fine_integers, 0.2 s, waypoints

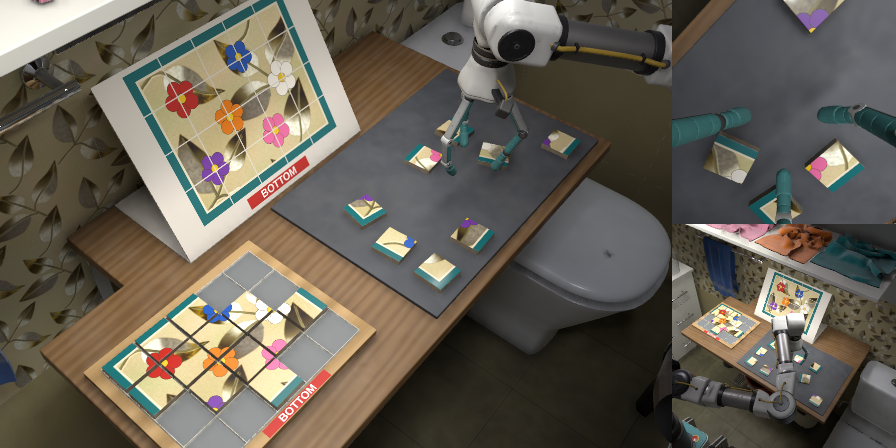R 489 -469 62, 0 -2 -100, 98 20 0, 70, tips 0 -41 199, 36 21 200, -36 20 200. Base. Camera 204 388 859, 36 -56 -74, -84 -55 1
48920,-46904,6220,19724,24280,-141,6971,0,-4071,19947,3590,2086,19976,-3613,2047,20004,0,0,0

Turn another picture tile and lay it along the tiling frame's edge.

47817,-53106,5598,19312,24729,-92,6982,0,-4093,19949,3589,2078,19982,-3600,2028,20006,-2,-6,-2
